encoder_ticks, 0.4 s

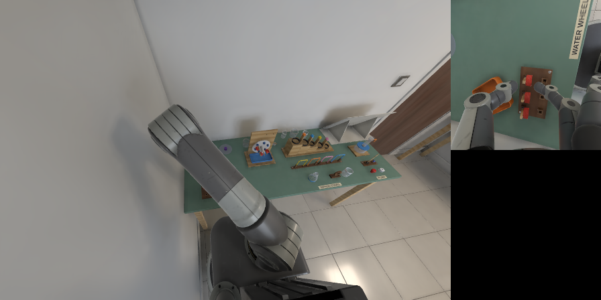R joints -47 50 -22 130 -36 -4 -111, 456 112 98, 21 -17 -96, -98 -5 -21, 32, tips 0 -29 176, 30 123 158, 0 27 178, -30 124 157. Torso joints 915. Base. Camera 14 146 998, 61 -9 -79, -14 -99 0
1514,2622,1795,3522,1644,2000,788,32,0,-29,176,30,123,158,0,27,178,-30,124,157,915,0,0,2048

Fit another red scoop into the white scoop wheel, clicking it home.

1486,2704,1779,3488,1682,1946,818,32,0,-29,176,30,125,157,0,27,178,-30,125,157,915,0,0,2048
